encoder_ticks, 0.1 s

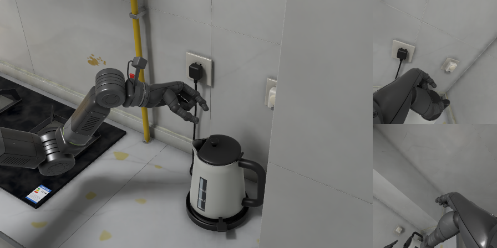R joints 54 24 -35 144 33 -74 121, 359 33 461, 13 98 -12, 99 -13 5, 96, tips 15 -12 123, 21 106 124, 4 106 125, -13 107 122, -28 104 102. L joints 6 45 46 114 18 -82 90, 388 662 339, 87 10 -49, 13 -99 3, 24, tips 15 -19 124, 15 -74 125, 6 -44 74, -10 -40 66, -22 -39 60. Torso joints 329. Camera 899 -120 1047, -45 64 -62, 83 56 -2
2658,2324,1648,3685,2418,1207,3423,96,15,-12,123,21,106,124,4,106,125,-13,107,122,-28,104,102,2121,2560,2569,3345,2250,1110,3076,24,15,-19,124,15,-74,125,6,-44,74,-10,-40,66,-22,-39,60,329

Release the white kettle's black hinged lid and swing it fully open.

2658,2324,1649,3685,2418,1207,3423,96,15,-12,123,21,106,124,4,106,125,-13,107,122,-28,104,102,2122,2553,2514,3294,2165,1119,3101,25,16,-19,124,15,-74,125,6,-44,75,-10,-41,66,-21,-39,60,329
